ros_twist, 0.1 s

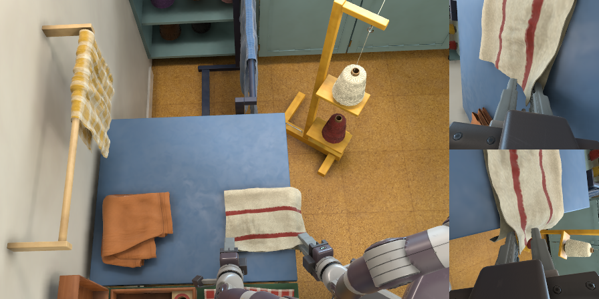R 423 -60 828, 66 -42 -63, 36 -56 75, 22. L 602 55 828, 39 -64 -66, -36 56 -75, 22. Base. Camera 398 307 2246, 24 -33 -91, -87 -50 -5

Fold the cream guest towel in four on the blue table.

right_twist: {linear: {x: -0.006, y: 0.004, z: 0.014}, angular: {x: 0.03, y: 0.02, z: 0.01}}
right_gripper: {position: 0.022}
left_twist: {linear: {x: -0.004, y: 0.001, z: 0.024}, angular: {x: 0.00, y: 0.00, z: 0.00}}
left_gripper: {position: 0.022}
cmd_vel: {linear: {x: 0.000, y: 0.000}, angular: {z: 0.00}}
